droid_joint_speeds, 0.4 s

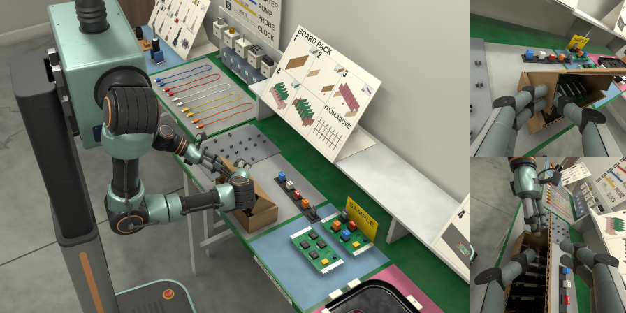R joints -14 -6 99 54 -76 -46, 386 -11 188, 22 84 -50, 73 20 65, 35, tips 0 -27 146, 12 25 146, -12 26 147. L joints -29 -6 94 68 -28 26, 391 98 108, 75 -45 -49, -30 -89 36, 3, tips 0 12 147, 12 -8 146, -12 -9 147. Torso joints 909. Base. Camera -52 -1138 1341, 27 69 -67, 93 -37 0

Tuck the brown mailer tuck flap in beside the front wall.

[0.00, 0.06, 0.00, 0.10, 0.02, 0.02, 0.81, 0.000, 0.016, 0.000, 0.000, -0.014, 0.000, 0.000, -0.012, 0.000, 0.00, 0.00, 0.00, 0.00, 0.00, 0.00, 0.98, 0.000, 0.018, 0.006, 0.000, -0.013, 0.003, 0.000, -0.008, 0.001, 0.000, 0.000, 0.000, 0.000]
